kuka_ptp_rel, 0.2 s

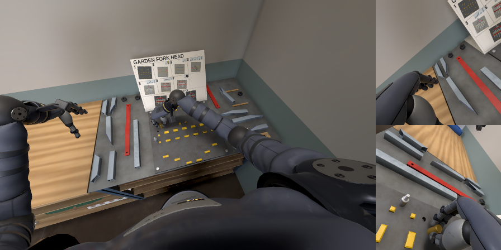R joints 41 11 -47 80 56 -69 -34, 540 32 892, 2 1 -100, 25 97 1, 9, tips 15 33 124, 24 57 126, 6 59 126, -10 42 56, -22 42 51. L joints 23 41 -2 121 40 -99 21, 506 328 1065, 0 0 -100, -100 0 0, 96, tips 15 12 123, 21 -106 124, 4 -106 125, -13 -107 122, -28 -104 102. Torso joints 778. Base. Head -14 56. Camera 119 -18 1477, 54 -14 -83, -25 -97 0

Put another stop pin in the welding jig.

R: PTP_REL {A1 0.33, A2 0.15, A3 0.13, A4 0.69, A5 0.11, A6 -0.65, A7 0.56}
R: GRIP(14.8)
R: SET_thumb({thumb_x -0.3, thumb_y -3.3, thumb_z 0.3})
R: SET_index({index_x 0.4, index_y 3.6, index_z 0.2})
R: SET_middle({middle_x 0.0, middle_y 3.6, middle_z 0.3})
